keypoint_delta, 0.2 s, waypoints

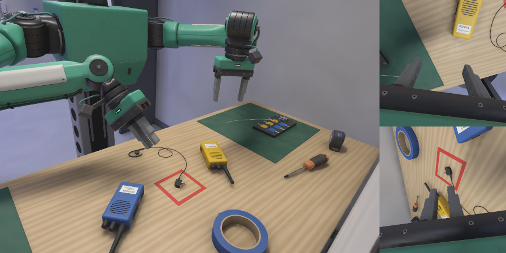R -70 312 503, 66 71 -26, -66 71 26, 17. L 144 244 692, 0 100 0, -98 0 -20, 72. Camera 1273, 4 46 89, 100 -9 0

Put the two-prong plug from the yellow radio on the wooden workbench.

R488479504499501501499501501 L500500500
